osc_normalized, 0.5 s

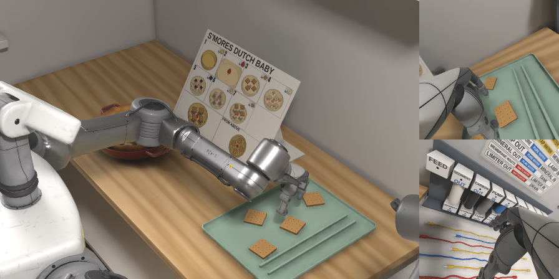R 714 -411 236, 0 0 -100, 97 -26 0, 104, tips 9 -10 133, 25 112 135, 7 113 135, -11 113 131. L 709 82 74, -1 1 -100, -90 -45 0, 36, tips 13 -14 127, 16 -87 128, 7 -47 80, -11 -43 71. Base. Camera -81 -942 1163, 39 72 -57, 87 -48 -1

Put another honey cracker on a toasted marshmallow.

[-0.001, 0.003, 0.002, 0.000, 0.000, 0.000, -1.00, 0.000, 0.000, 0.000, 0.000, 0.000, 0.000, 0.000, 0.000, 0.000, 0.000, 0.000, 0.000, 0.010, -0.030, -0.151, 0.001, 0.002, 0.006, 0.30, 0.000, 0.000, 0.000, 0.000, 0.000, 0.000, 0.000, 0.000, 0.000, 0.000, 0.000, 0.000, 0.000, 0.000, 0.000]
